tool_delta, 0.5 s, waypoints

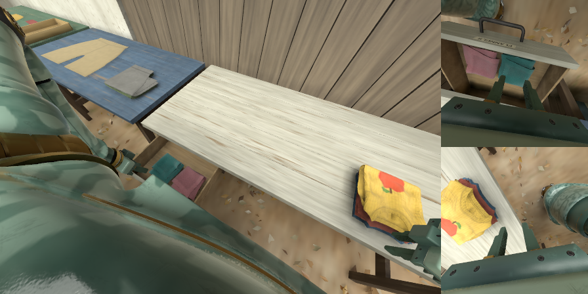R 432 431 5, 7 99 12, -73 13 -67, 32. L -337 567 276, 23 95 21, -83 8 55, 39. Base. Head 32 56. Camera 1373, 0 83 56, 100 0 0

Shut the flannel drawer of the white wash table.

R500500500500500500500 L563456499495471500500 B500500500 E499500
